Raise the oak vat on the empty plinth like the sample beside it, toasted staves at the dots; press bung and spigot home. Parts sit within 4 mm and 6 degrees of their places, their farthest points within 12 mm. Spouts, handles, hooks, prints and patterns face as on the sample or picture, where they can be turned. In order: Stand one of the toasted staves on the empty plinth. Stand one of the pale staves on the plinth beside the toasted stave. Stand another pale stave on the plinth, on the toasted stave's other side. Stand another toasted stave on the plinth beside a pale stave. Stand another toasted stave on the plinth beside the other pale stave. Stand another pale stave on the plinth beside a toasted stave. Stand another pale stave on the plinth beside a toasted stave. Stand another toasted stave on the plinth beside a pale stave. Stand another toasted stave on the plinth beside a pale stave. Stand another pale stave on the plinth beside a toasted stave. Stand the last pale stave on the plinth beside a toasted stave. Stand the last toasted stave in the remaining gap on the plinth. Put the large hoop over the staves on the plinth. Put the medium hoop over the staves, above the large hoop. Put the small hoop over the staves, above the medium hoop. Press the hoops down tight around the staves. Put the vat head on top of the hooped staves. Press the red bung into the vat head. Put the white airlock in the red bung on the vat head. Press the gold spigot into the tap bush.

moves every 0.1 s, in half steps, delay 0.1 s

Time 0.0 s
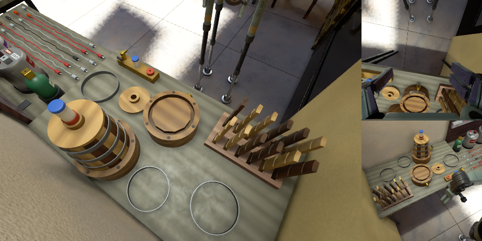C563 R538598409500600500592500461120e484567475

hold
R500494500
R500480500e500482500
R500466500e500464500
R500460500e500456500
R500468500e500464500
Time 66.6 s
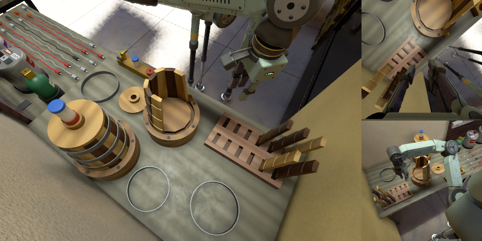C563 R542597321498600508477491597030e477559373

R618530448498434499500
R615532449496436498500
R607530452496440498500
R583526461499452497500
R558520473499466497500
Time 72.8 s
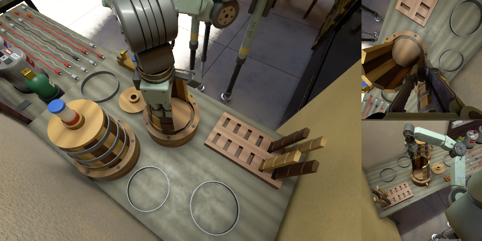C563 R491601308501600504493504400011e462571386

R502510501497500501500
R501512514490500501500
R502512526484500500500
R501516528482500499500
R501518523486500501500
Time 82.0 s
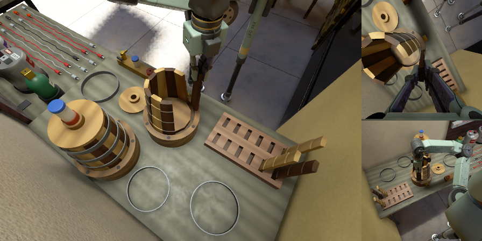C563 R514598336497600498592503540011e458572397

hold
hold
R489504508499498502500e497490521
R481508514e496482541
R484510512e497486535
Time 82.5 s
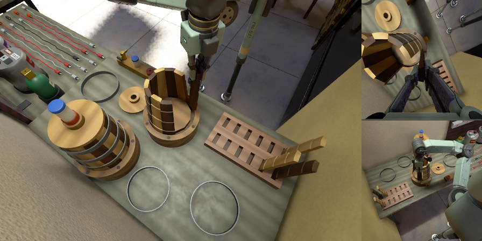C563 R512599337497600498589504545011e457573398

R495512504e499496513
R505510503
R509506505
R507508504
R498510499503500499500
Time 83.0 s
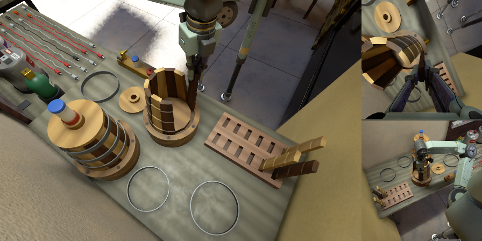C563 R511601339496600498589504545011e456571403

R488512493505500491500
R477514487509500484500
R475516486507500483500
R481518489505500487500
R489512496504500493500
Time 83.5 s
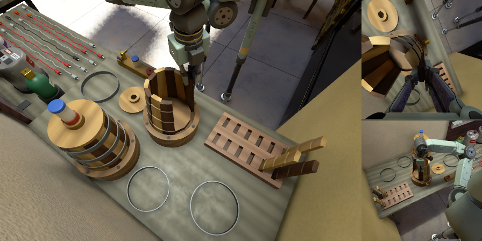C563 R507605337506600502589494545011e454576403

R494504499
R498502499
hold
R500502500499500502515
hold
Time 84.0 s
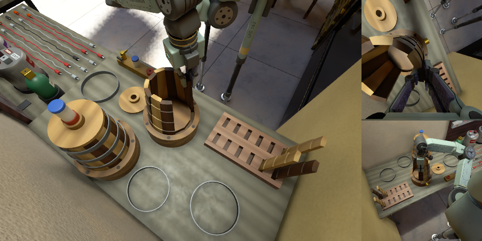C563 R506606336508600504589491545011e454579403

hold
hold
hold
hold
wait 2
R498470499
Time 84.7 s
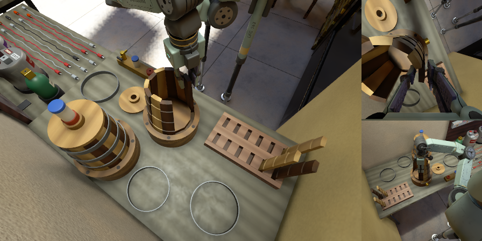C563 R506606336507600503589492545026e454579403

R497444496500502500504
R506440489500514500500
R517456482500532500500e520452493
R534472468500558500500e525442491
R546482459500582500500e534434489
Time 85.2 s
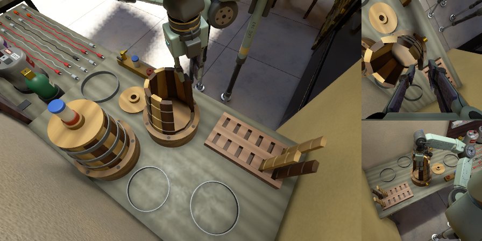C563 R507595334508600503593492535030e457571401

R553490454500592500500e536440481
R556494453500596500500e530466462
R558498452498600499500e524494445
R560504453498600499500e523504437
R559508455498598499500e526506437
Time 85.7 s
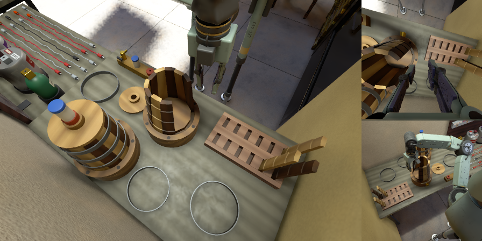C563 R521592322507600497589492456030e465560393

R558510457500598500500e530508434
R558512457500598500500e535508433
R559514455500598500500e540504435
R561514456498598499500e546502438
R557514458498598499500e547504439
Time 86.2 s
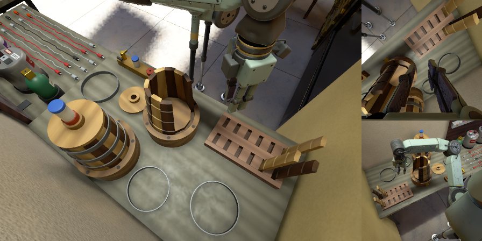C563 R536595310502600493522493403030e474561375

R560516458498600499500e553500442
R560518458500600500500e560492446
R560518458500598500500e562500445
R560516458497600501500e567498450
R560518458497600501500e568498455
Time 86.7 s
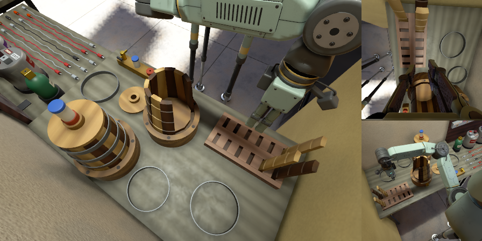C563 R550599300496600494446493416030e488561360

R560518458498600499500e567510453
R559518459498598499500e568514455
R559520459498598499500
R559520459498596499500
R558518461498594499500
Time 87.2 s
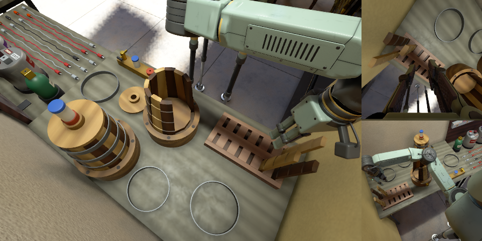C563 R567604288492600500400492498030e507562348

R548516467498576499500
R534510475498556499500
R517506486498530499500
hold
hold
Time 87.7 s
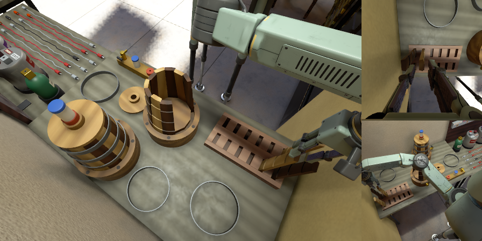C563 R578608281494600504417493555030e521564343

R499500502500500500500
hold
R500502500
R499522502
R496544503501500503500
R495554502503500504500
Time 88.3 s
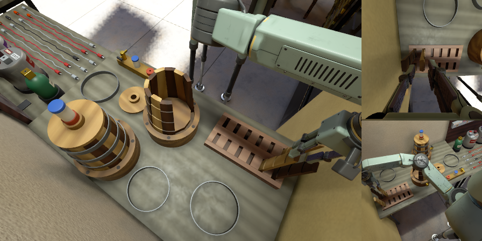C563 R578609281494600504417493555030e520564343

R495548502503500504500
R496530503503500504500
hold
hold
R500498500500500500470
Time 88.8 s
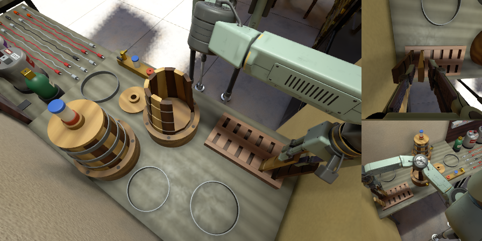C563 R577619282491599506417489555030e519568341

hold
hold
hold
hold
hold
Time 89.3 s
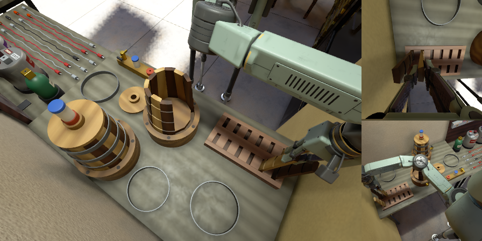C563 R577619282491599506417489555012e519568341

hold
hold
hold
hold
hold
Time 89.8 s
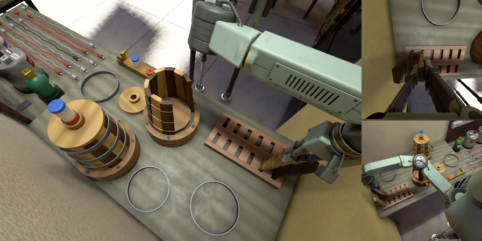C563 R577619282491599506417489555011e519568341

hold
R502478501
R500456500
R497440501498498499500
R494440503498492499500
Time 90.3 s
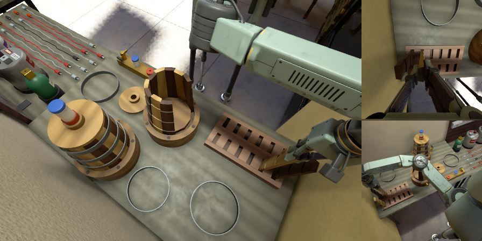C563 R577614282491599506417489555011e520566342

R479452509497478494500
R463464514496460491500
R439470523498440492500
R424470529500422496500
R415474533502412496500
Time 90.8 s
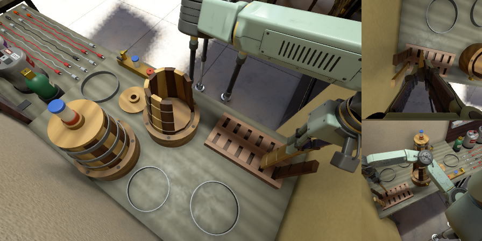C563 R569603285495600501405495530011e511561347

R413478534502410496500
R412486536502410496500
R412494536503408499500
R413498534503408499500
R413500534505408498500
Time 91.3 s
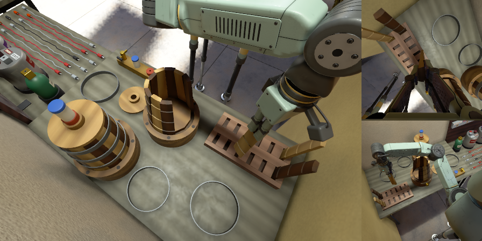C563 R547598294499600498413498451011e489564358

R410500535505406498500
R412500536504408500500e443516549
R412500536504408500500e450492561
R414500535504410500500e456494558
R414500535504412500500e461494558
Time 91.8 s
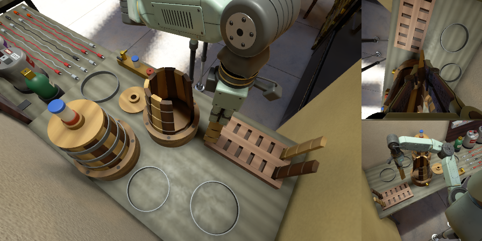C563 R523598303500600501477501403011e473569370

R423500533504418500500e467498552
R438498525502434501500e479492543
R456498517502452501500e488488534
R477500508502476501500e497486519
hold
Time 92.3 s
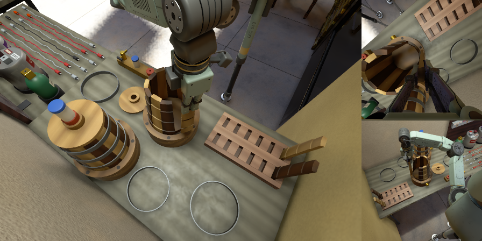C563 R505598311499600503541503409011e465568383

R500500500
hold
hold
R500500500500498500500
R494502499
R481508501500498500500
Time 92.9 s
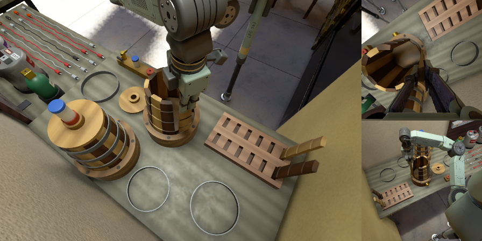C563 R504598311498600503544504410011e465567384

R477512501
R486514501
R499512497
R505508491
R505506491
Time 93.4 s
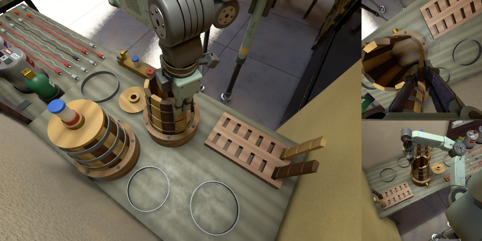C563 R501600311498600503545504411011e463569385

R502508496
R496510507492498498500
R490512518485498494500
R486514525484500491500
R487520523486500492500
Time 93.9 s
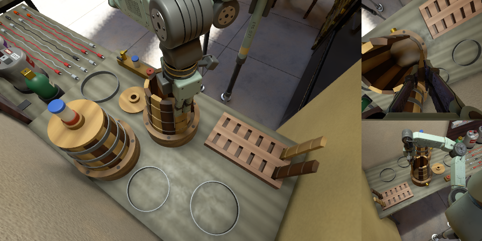C563 R501602311499600501545502411011e461571388

R491518516489500494500
hold
hold
hold
hold
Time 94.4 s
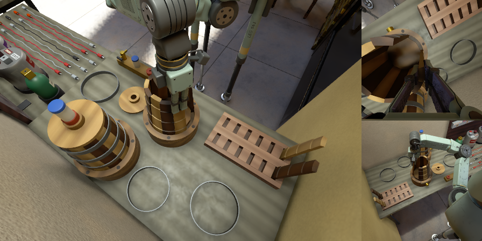C563 R499606315504600492545491411011e457576395

R500500500500500500515
hold
hold
hold
hold
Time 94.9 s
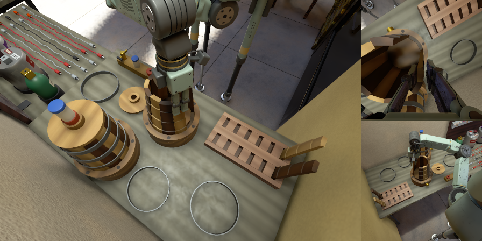C563 R499606315504600492545491411025e457576395

hold
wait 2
R498470504
R500444504500502500504
R515440502500512500500
R534456496502526501500
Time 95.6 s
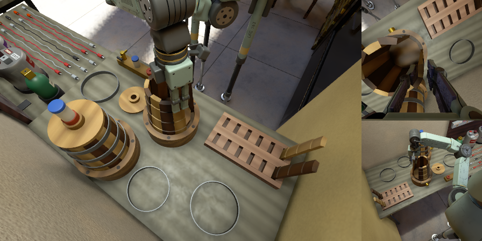C563 R499600316504600492545491411027e458573395

R566472488502546501500
R594482483502568501500
R618492476502586501500e556446444
R625500473501594498500e558474420
R629508469501598498500e561502401
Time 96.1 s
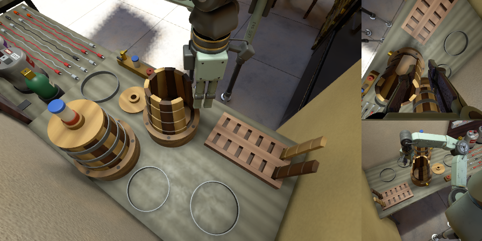C563 R518593312499600493498492400030e468559386

R628514468501598498500e573500405
R630518467501600498500e581502408
R632520468499600497500e588500416
R629524469499600497500e592508421
R627524469499600497500e596510430
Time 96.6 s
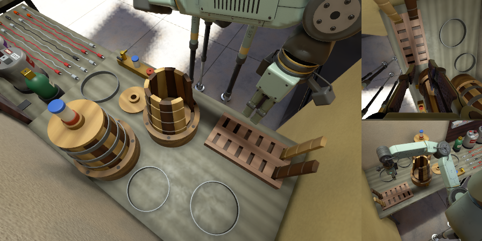C563 R552596304495600497421494439030e488559362

R628526468497598496500e599520433
R629530466497600496500e604514443
R621532467497594496500e601508458
R610530470497586496500
R585526478497568496500
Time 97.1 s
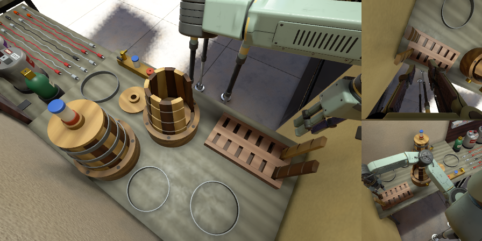C563 R585604295496600501402495521030e515562345

R559520485497548496500
R525510491498524499500
R507504495498508499500
hold
hold
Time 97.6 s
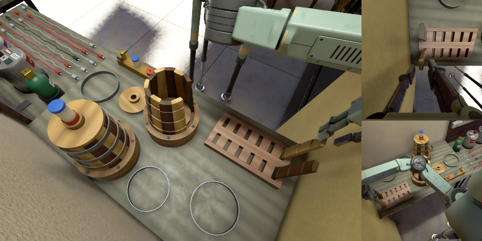C563 R599608292497600501417497555030e528563342

R497524501
R495548502502500501500
R488556505504500502500
R487546507503500504500
R490528506
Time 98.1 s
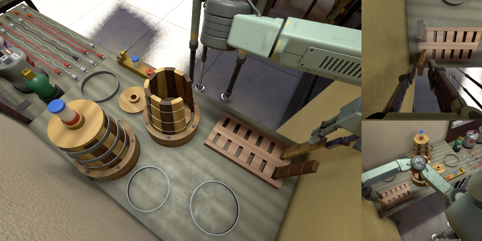C563 R597615292497600502417496555030e525566341

R496508503502500501500
hold
R500498500500500500470
hold
hold
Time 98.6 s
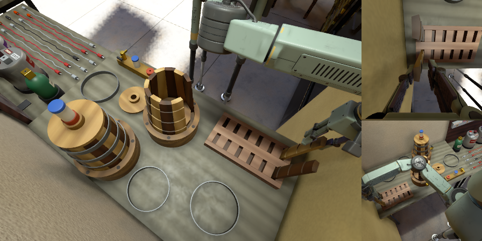C563 R596619293496600503417495555030e524567341

hold
hold
hold
hold
hold
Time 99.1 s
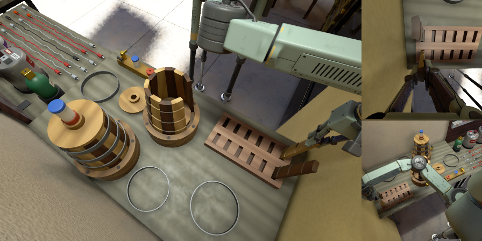C563 R596619293496600503417495555012e524567341

hold
hold
hold
hold
R500478500
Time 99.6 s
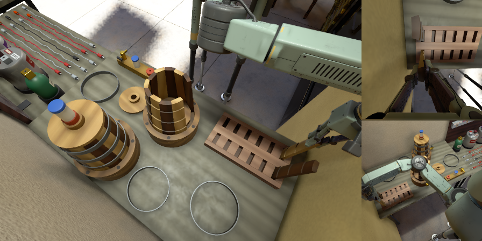C563 R596619293495600503417495555011e524567341

R500454500
R496438503500494500500
R491438504500486500500
R472448510500464500500
R454462518499442497500
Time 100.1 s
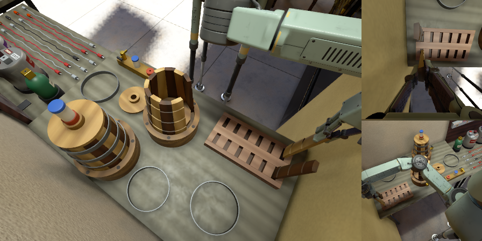C563 R595608293496600503414495551011e525562343

R439472523499422497500
R430474528501408498500
R426478530503402499500
R426482530503402499500
R424488529501400498500
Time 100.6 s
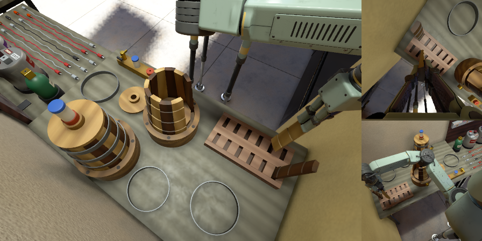C563 R580600300497600499401497484011e508562348

R426492530501402498500
R426498530503404499500
R426500530504402500500e438522530
R427500528504402500500e441512536
R426498530504400500500e444502544
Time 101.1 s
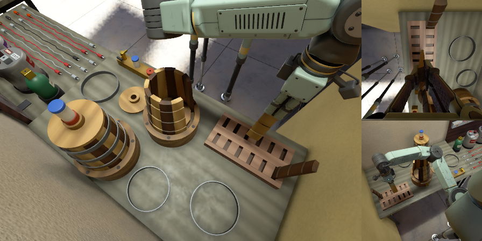C563 R562598307500600498443498418011e489569355

R429500529504402502500e446500548
R426500530502400501500e448498553
R426500530504402502500e449498554
R424500529504402502500e454492559
R427500528504402502500e460490560
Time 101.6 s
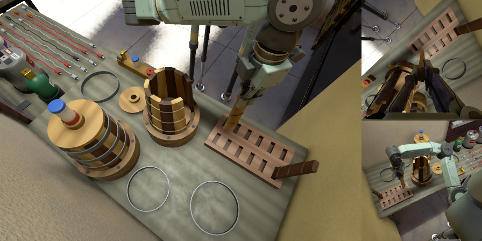C563 R541598316500600500537500407011e475569368

R426500530504400502500e460498560
R427498528501402503500e463498559
R430498528501408503500e467490564
R444500524501424503500e475498550
R459500516502444501500e483502534
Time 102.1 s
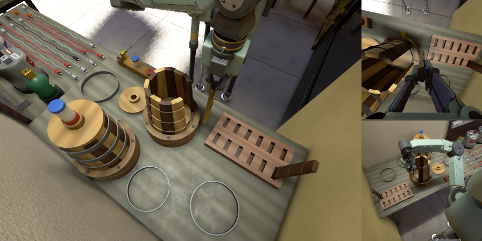C563 R522598323498600500595502468011e464568384

R480500507502470501500e494496519
Re500494509
hold
R500500500
R497500501
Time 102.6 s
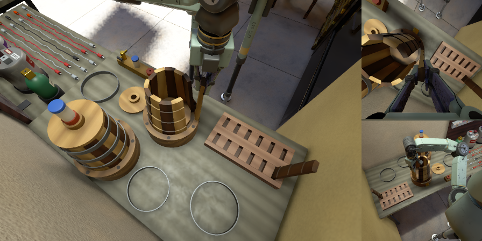C563 R516598325497600500600503494011e462568389

R493502505
R486504508499498502500
R483506511
R483508511
R489510508
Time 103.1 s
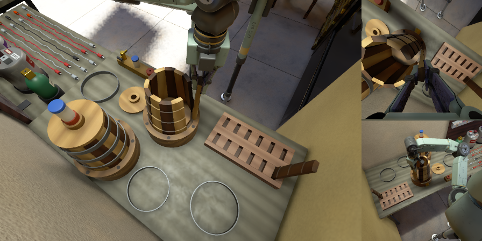C563 R514599327496600500600504494011e461569391

R496510503
R504508500
R510506499
R507508499
R500510500501500498500
